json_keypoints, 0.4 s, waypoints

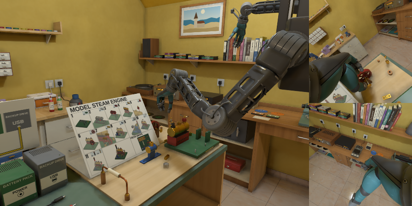R 492 -417 559, 36 33 -87, 4 -94 -34, 96, tips 15 -12 123, 21 106 124, 4 106 125, -13 107 122. L 593 184 181, -1 0 -100, -99 13 1, 35, tips 15 -22 124, 24 -72 126, 6 -72 125, -10 -40 66. Base. Camera -122 1103 503, 64 -73 -24, -75 -66 1
{"right": {"points": [449.4, -456.6, 664.0, 490.2, -362.3, 579.2, 494.7, -471.2, 539.5], "thumb": [15.0, -11.9, 123.1], "index": [21.1, 105.6, 124.2], "middle": [3.9, 106.2, 125.3], "ring": [-12.5, 106.7, 121.6]}, "left": {"points": [594.4, 184.2, 300.8, 566.4, 187.6, 181.0, 620.5, 180.8, 180.6], "thumb": [15.1, -22.1, 124.3], "index": [23.8, -71.6, 125.7], "middle": [6.2, -71.7, 125.0], "ring": [-9.9, -40.4, 66.1]}, "base": [0.0, 0.0, 0.000]}

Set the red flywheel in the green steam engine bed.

{"right": {"points": [449.3, -456.7, 664.0, 490.1, -362.3, 579.2, 494.6, -471.1, 539.5]}, "left": {"points": [663.2, 203.2, 279.4, 636.4, 204.4, 159.4, 690.6, 203.3, 159.5], "thumb": [14.8, -21.8, 124.4], "middle": [6.2, -71.3, 124.8], "ring": [-9.9, -39.9, 65.4]}, "base": [-0.1, 0.0, 0.000]}
